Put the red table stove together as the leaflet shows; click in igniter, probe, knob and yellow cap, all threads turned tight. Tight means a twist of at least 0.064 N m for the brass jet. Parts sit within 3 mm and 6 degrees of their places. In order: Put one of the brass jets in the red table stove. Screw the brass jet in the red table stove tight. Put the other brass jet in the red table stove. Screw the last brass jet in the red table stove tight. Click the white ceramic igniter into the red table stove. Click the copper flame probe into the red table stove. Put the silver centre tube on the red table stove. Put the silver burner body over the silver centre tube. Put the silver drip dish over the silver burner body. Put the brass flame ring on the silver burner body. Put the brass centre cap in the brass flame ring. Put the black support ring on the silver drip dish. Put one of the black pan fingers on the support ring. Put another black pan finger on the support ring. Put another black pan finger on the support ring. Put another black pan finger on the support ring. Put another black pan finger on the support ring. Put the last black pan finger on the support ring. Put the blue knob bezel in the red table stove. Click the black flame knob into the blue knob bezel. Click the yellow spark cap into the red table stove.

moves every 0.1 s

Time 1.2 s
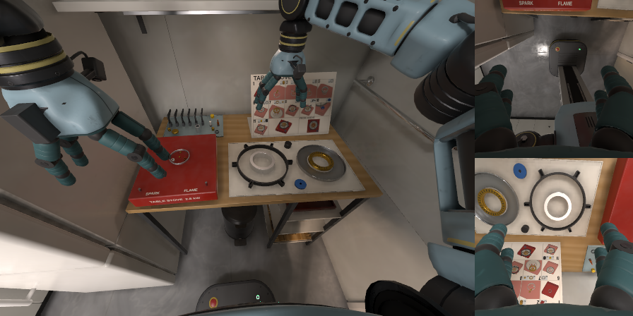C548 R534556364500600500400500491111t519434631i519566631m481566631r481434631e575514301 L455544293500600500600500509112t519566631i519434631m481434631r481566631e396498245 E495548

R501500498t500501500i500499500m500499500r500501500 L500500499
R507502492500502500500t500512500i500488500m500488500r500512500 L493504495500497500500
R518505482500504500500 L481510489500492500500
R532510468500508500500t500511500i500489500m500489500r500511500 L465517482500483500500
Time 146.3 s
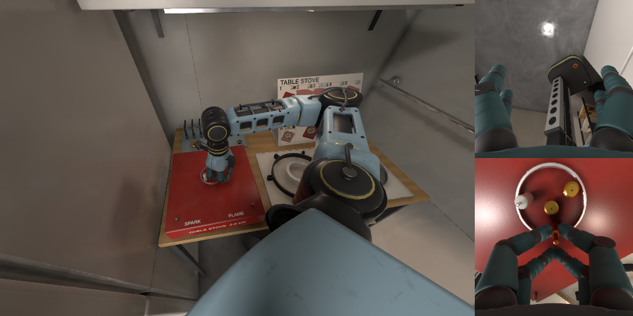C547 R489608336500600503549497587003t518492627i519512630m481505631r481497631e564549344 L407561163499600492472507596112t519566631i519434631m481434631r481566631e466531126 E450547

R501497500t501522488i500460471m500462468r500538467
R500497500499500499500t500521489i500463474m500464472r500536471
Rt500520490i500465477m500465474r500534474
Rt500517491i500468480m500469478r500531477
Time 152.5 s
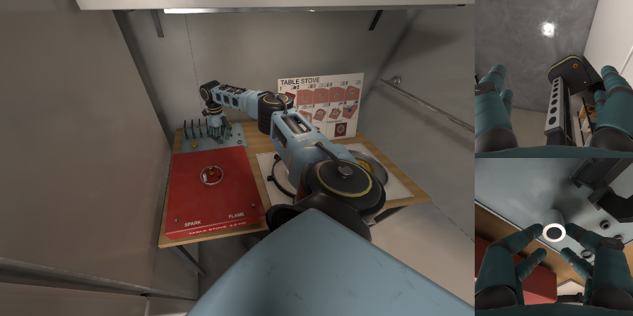C547 R484620400512599491563500578023t518481631i519520631m481515630r481483630e528555349 L407561163499600492472508596112t519566631i519434631m481434631r481566631e466531125 E450547

Rt500510496i500484494m500486494r500514495
Rt500511496i500483494m500489495r500511496
Rm500494498r500506498
Rt500510497
Rm500497499
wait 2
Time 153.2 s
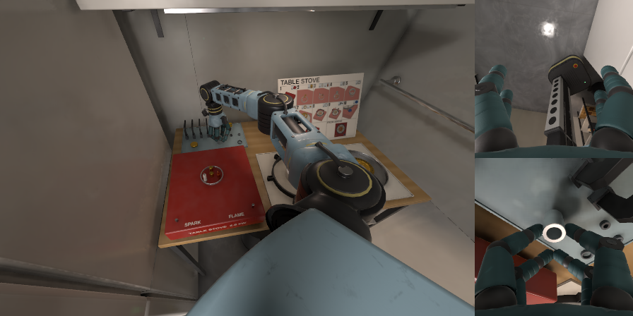C547 R484620400512599491563500578022t518481630i519519630m481506627r481493627e528555349 L407561163499600492472508596112t519566631i519434631m481434631r481566631e466531125 E450547

R501484499500499500500
R501469496500496500500
R501456482500488500500
R501452465500478500500
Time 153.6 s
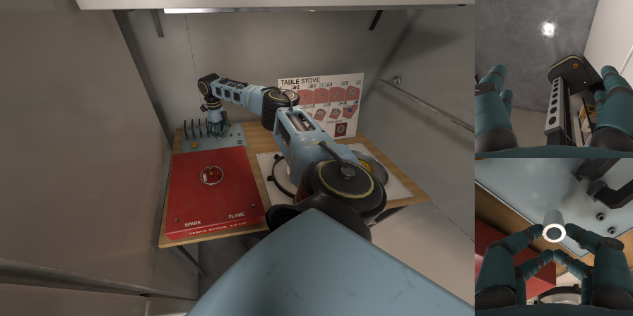C547 R484612398512599491557500582022t518481630i519519630m481506627r481493627e531553349 L407561163499600492472508596112t519566631i519434631m481434631r481566631e466531125 E450547

R502457447500467500500e546482502
R503465433500459500500
R503472425500454500500
R502476422499451499500
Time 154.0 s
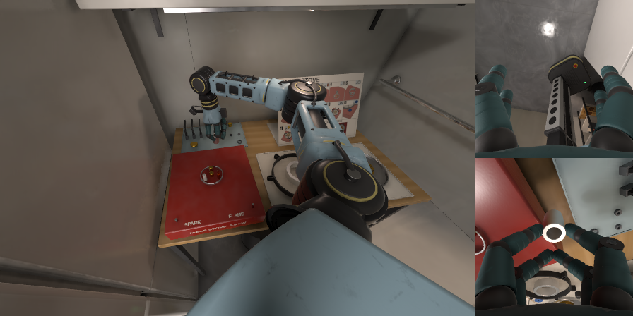C547 R484600379514599499519498598022t518481630i519519630m481506627r481493627e545548349 L407560163499600492472508596112t519566631i519434631m481434631r481566631e466531125 E450547

R500477421499450499500
R499478421499451499500
R499480423498455499500
R499484428498461499500
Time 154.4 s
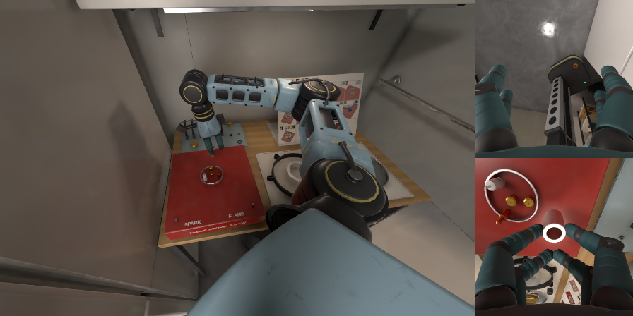C547 R483594356514599506469498595022t518481630i519519630m481506627r481493627e551546348 L407560163499600492472508596112t519566631i519434631m481434631r481566631e466531125 E450547

R500497443498472499500
R500510460499481499500
R500515478
R500511489499495500500
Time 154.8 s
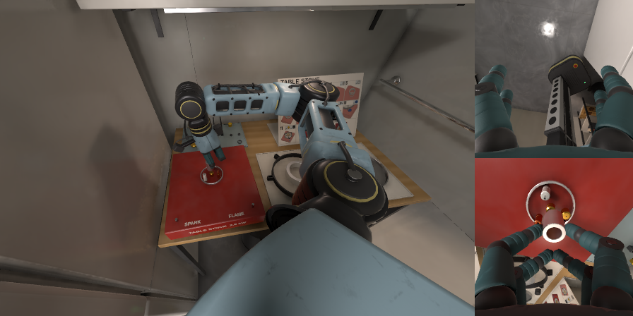C547 R483596344513599509450499586022t518481630i519519630m481506627r481493627e551547348 L407560163499600492472508596112t519566631i519434631m481434631r481566631e466531125 E450547

hold
hold
hold
hold
R502504499500500501500
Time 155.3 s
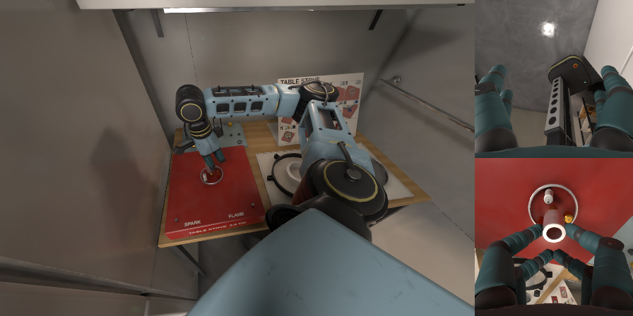C547 R483596343513599508449500586022t518481630i519519630m481506627r481493627e551547348 L407560163499600492472508596112t519566631i519434631m481434631r481566631e466531125 E450547

R502509499501500502500
R503511499
R502510499501500502500
R501508499
